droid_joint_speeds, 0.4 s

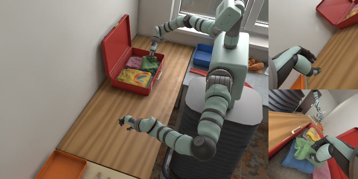R joints 70 59 -113 42 -21 88 26, 499 -383 78, 2 25 -97, 7 96 25, 3, tips 9 34 103, 19 48 104, 5 52 106. L joints -3 82 -23 121 10 -21 74, 431 347 143, 36 -11 -92, -88 28 -38, 25, tips 12 -20 104, 18 -59 105, 3 -58 105. Torso joints 250. Base. Camera 146 1166 1171, 22 -71 -67, -94 -33 4

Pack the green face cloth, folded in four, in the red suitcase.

[0.04, 0.00, -0.06, 0.04, -0.05, -0.21, 0.11, 1.00, 0.000, 0.000, 0.000, 0.001, -0.003, 0.002, 0.000, 0.000, 0.000, 0.00, 0.00, 0.00, 0.00, 0.00, 0.00, 0.00, 0.69, 0.000, 0.000, 0.000, 0.000, 0.000, 0.000, 0.000, 0.000, 0.000, 0.000, 0.000, 0.000, 0.000]
